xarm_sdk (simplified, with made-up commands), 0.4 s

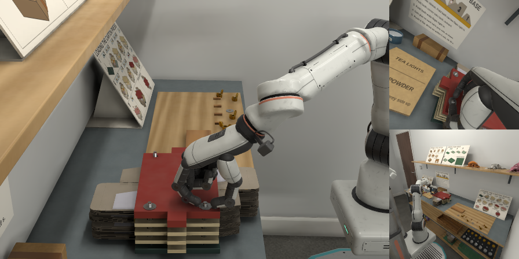R 597 384 115, 4 0 -100, 98 -18 4, 8, tips 24 44 155, 25 84 157, 9 63 96, -14 59 85, -31 58 77. Base. Camera 622 1372 759, 0 -91 -42, -100 0 1
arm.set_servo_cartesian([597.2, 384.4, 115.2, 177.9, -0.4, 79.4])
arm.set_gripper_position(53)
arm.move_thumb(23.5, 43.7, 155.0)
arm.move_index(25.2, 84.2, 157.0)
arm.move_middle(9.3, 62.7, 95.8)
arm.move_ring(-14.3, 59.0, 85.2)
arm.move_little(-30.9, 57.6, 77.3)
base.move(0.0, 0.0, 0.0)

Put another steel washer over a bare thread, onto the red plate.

arm.set_servo_cartesian([597.0, 384.4, 115.2, 177.9, -0.4, 79.4])
arm.set_gripper_position(74)
arm.move_thumb(23.5, 40.9, 154.8)
arm.move_index(25.2, 86.8, 157.1)
arm.move_middle(9.2, 62.8, 96.0)
arm.move_ring(-14.8, 59.1, 85.0)
arm.move_little(-29.9, 57.0, 77.1)
base.move(-0.2, -0.1, 0.0)
